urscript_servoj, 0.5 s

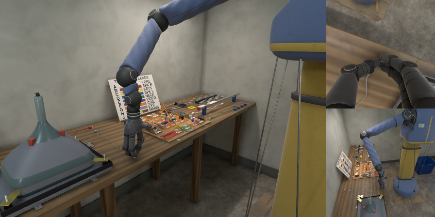R joints 46 69 -87 97 -52 -19 86, 528 -561 753, 0 0 -100, 91 42 0, 0, tips 0 -13 175, 15 7 177, -15 11 177. Torso joints 922. Base. Camera 960 195 1232, -59 -75 -29, -78 62 0
servoj([0.7944, 1.2106, -1.5156, 1.6926, -0.9083, -0.3351, 1.4962])
rq_move(255)
set_thumb([0.000, -0.013, 0.175])
set_index([0.015, 0.007, 0.177])
set_middle([-0.015, 0.011, 0.177])
set_torso([0.922])
set_base([0.000, 0.000, 0.0000])

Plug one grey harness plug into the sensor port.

servoj([0.7485, 1.2078, -1.5416, 1.8442, -0.8883, -0.4627, 1.5142])
set_thumb([0.000, -0.012, 0.174])
set_index([0.015, 0.007, 0.176])
set_middle([-0.015, 0.008, 0.177])
set_base([0.000, 0.000, 0.0003])
